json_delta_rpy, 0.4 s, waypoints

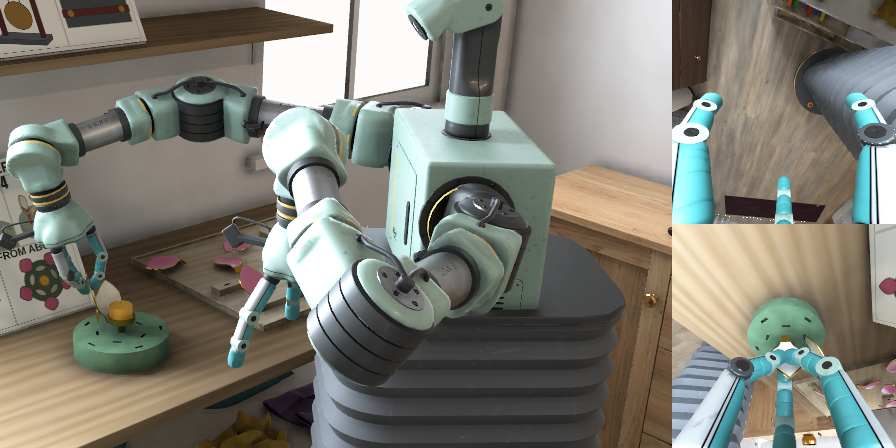R 579 -230 133, -29 -6 -95, -30 -94 15, 0, tips 0 -5 147, 6 4 146, -9 6 147. L 271 268 288, 0 0 -100, 0 -100 0, 142, tips 0 82 147, 71 -41 147, -71 -41 147. Base. Camera 371 1390 862, -11 -93 -35, -99 10 6

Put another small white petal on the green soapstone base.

{"right": {"position": {"x": 1.4, "y": -2.3, "z": -11.2}, "rotation": {"roll": 0.4, "pitch": -0.5, "yaw": 0.5}, "grip": 0.03, "thumb": {"thumb_x": 0.0, "thumb_y": 14.0, "thumb_z": -7.8}, "index": {"index_x": -15.6, "index_y": -8.9, "index_z": -10.8}, "middle": {"middle_x": 17.1, "middle_y": -12.7, "middle_z": -12.0}}, "left": {"position": {"x": -0.4, "y": -0.9, "z": 0.4}, "rotation": {"roll": 0.0, "pitch": -0.1, "yaw": 0.0}}, "base": {"forward": 0.1, "left": 0.0, "turn_left": 0.0}}
